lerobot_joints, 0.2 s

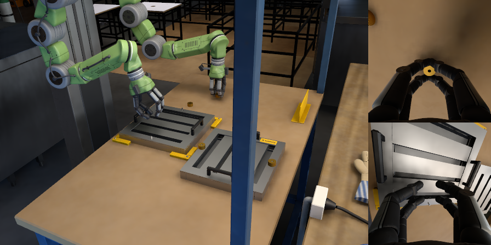R joints -11 -33 28 121 139 120 137, 377 -141 100, 31 6 -95, 93 21 32, 24, tips 19 -20 146, 18 20 146, -18 20 147, -18 -20 146. L joints 9 3 15 86 132 132 37, 477 257 23, 0 0 -100, -7 100 0, 0, tips 19 4 146, 18 -3 146, -18 -5 146, -18 2 146. Torso joints 813. Base. Camera 1050 -1099 709, -43 76 -49, 88 46 -5
{"right_j1.pos": -11.0, "right_j2.pos": -32.6, "right_j3.pos": 27.6, "right_j4.pos": 121.1, "right_j5.pos": 138.6, "right_j6.pos": 120.4, "right_j7.pos": 137.3, "right_grip.pos": 19, "right_thumb_x.pos": 18.6, "right_thumb_y.pos": -19.8, "right_thumb_z.pos": 146.5, "right_index_x.pos": 18.4, "right_index_y.pos": 20.3, "right_index_z.pos": 146.3, "right_middle_x.pos": -18.4, "right_middle_y.pos": 20.0, "right_middle_z.pos": 146.5, "right_ring_x.pos": -18.4, "right_ring_y.pos": -19.7, "right_ring_z.pos": 146.3, "left_j1.pos": 8.5, "left_j2.pos": 3.0, "left_j3.pos": 15.5, "left_j4.pos": 86.1, "left_j5.pos": 131.8, "left_j6.pos": 132.0, "left_j7.pos": 37.1, "left_grip.pos": 0, "left_thumb_x.pos": 18.6, "left_thumb_y.pos": 4.2, "left_thumb_z.pos": 145.9, "left_index_x.pos": 18.4, "left_index_y.pos": -2.7, "left_index_z.pos": 146.1, "left_middle_x.pos": -18.4, "left_middle_y.pos": -5.0, "left_middle_z.pos": 145.9, "left_ring_x.pos": -18.4, "left_ring_y.pos": 2.3, "left_ring_z.pos": 145.6, "t1.pos": 812.7, "forward.pos": 0.0, "left.pos": 0.0, "turn_left.pos": 0.0}

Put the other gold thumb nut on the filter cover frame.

{"right_j1.pos": -15.4, "right_j2.pos": -31.8, "right_j3.pos": 28.6, "right_j4.pos": 119.3, "right_j5.pos": 136.6, "right_j6.pos": 121.4, "right_j7.pos": 132.8, "right_grip.pos": 19, "right_thumb_x.pos": 18.7, "right_thumb_y.pos": -19.1, "right_thumb_z.pos": 146.2, "right_index_x.pos": 18.4, "right_index_y.pos": 20.2, "right_index_z.pos": 146.4, "right_middle_x.pos": -18.4, "right_middle_y.pos": 19.9, "right_middle_z.pos": 146.6, "right_ring_x.pos": -18.4, "right_ring_y.pos": -19.5, "right_ring_z.pos": 146.3, "left_j1.pos": 9.6, "left_j2.pos": 0.4, "left_j3.pos": 18.3, "left_j4.pos": 90.1, "left_j5.pos": 129.6, "left_j6.pos": 134.6, "left_j7.pos": 35.2, "left_grip.pos": 0, "left_thumb_x.pos": 18.5, "left_thumb_y.pos": -7.6, "left_thumb_z.pos": 139.9, "left_index_x.pos": 18.4, "left_index_y.pos": 15.5, "left_index_z.pos": 136.2, "left_middle_x.pos": -18.4, "left_middle_y.pos": 13.3, "left_middle_z.pos": 136.5, "left_ring_x.pos": -18.4, "left_ring_y.pos": -15.0, "left_ring_z.pos": 136.1, "t1.pos": 812.7, "forward.pos": 0.0, "left.pos": 0.0, "turn_left.pos": 0.0}
